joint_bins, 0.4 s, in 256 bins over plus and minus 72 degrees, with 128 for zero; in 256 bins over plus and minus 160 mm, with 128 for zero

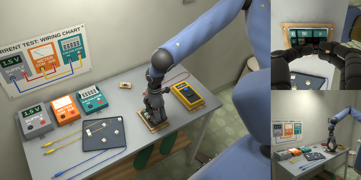R joints 120 14 -107 126 -63 23 19, 502 69 41, -9 0 -100, -99 -7 9, 13, tips 0 -18 158, 15 17 160, -15 17 160. Torso joints 463. Camera -62 420 954, 62 -28 -74, -40 -92 1

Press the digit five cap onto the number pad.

127 128 128 128 128 128 128 24 128 128 128 128 128 128 128 128 128 128
